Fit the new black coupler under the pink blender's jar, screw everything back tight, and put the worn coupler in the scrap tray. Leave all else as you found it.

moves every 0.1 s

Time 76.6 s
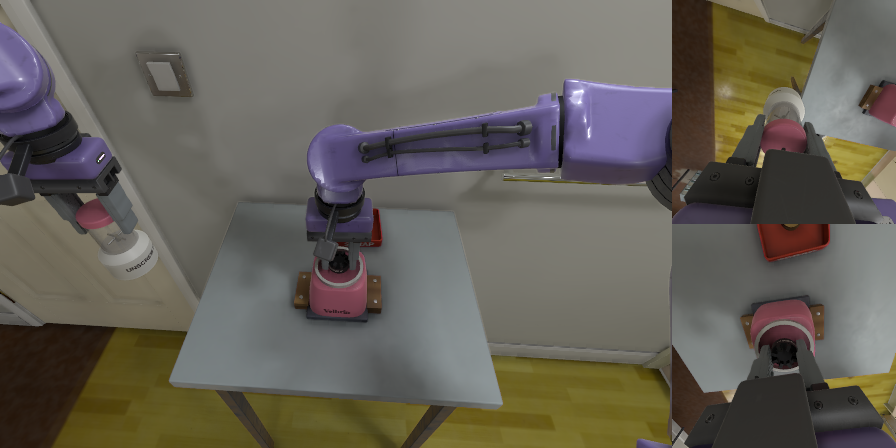C546 R501615335500600500599500487035e570532297 L418587331500600500600500500051e387527253

R500500499500570500500
R500500500500498500500
hold
hold
R500500501500490500490
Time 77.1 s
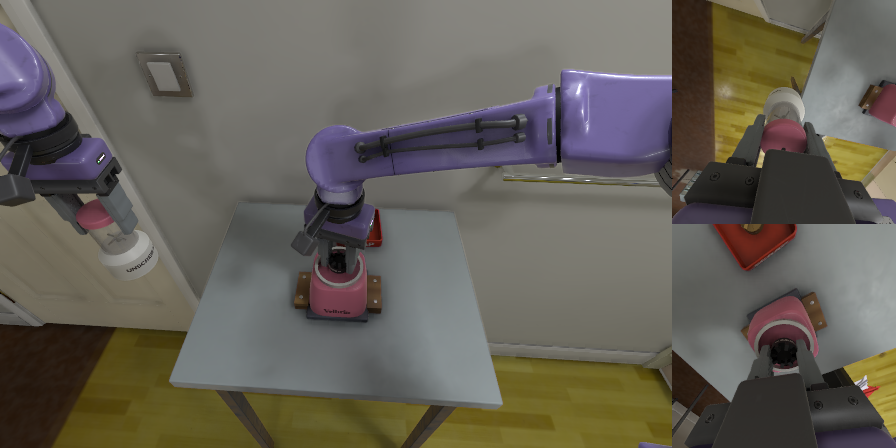C546 R500615335500600500594500467035e568529296 L418587331500600500600500500051e387527253

hold
R500500500500499500500
R500500500500514500500e498497498
R500500500500534500500
R500500500500545500500
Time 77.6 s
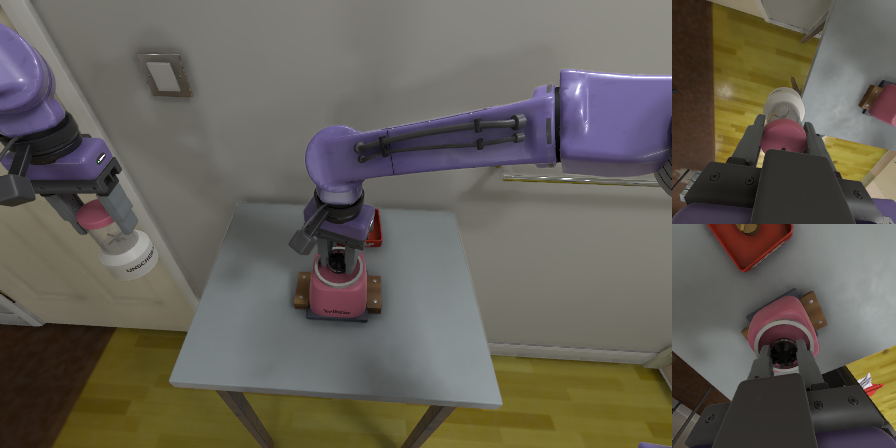C546 R500615335500600500590500456034e567528295 L418587331500600500600500500051e387527253

R500500500500545500500e486486489
R500500501500532500500
hold
R500500501500511500500
R500500500
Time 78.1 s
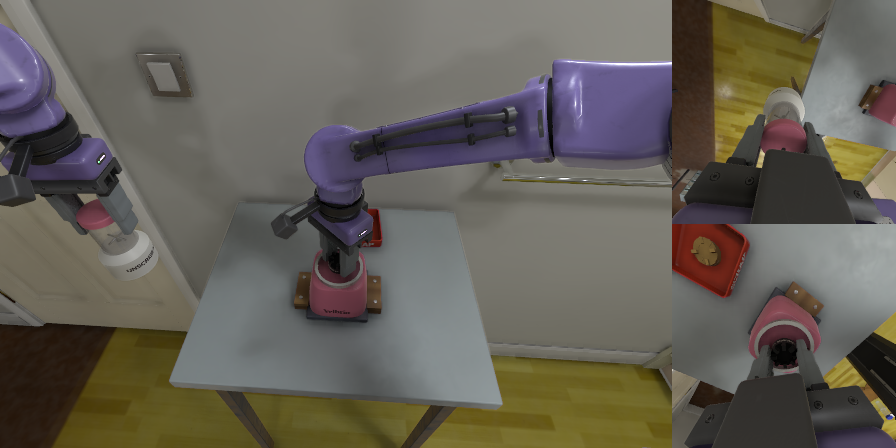C546 R500616335500600500566500425035e563525293 L418587331500600500600500500051e387527253

hold
hold
R500500500500503500515
R500498500
R500488500
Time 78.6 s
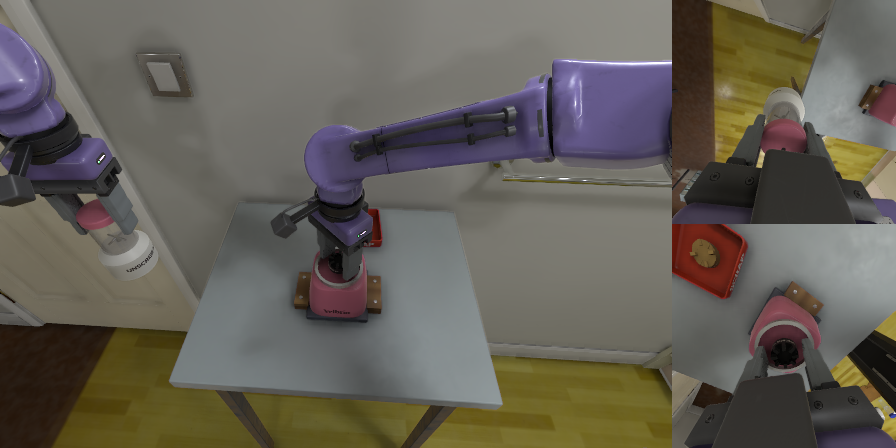C546 R501615335500600500564500423050e563525292 L418587331500600500600500500051e387527253

R501476500
R507466501
R517463502500499500500e520490487
R533471503500492500500e534495489
R548482505500485500500e546502491 L503499500
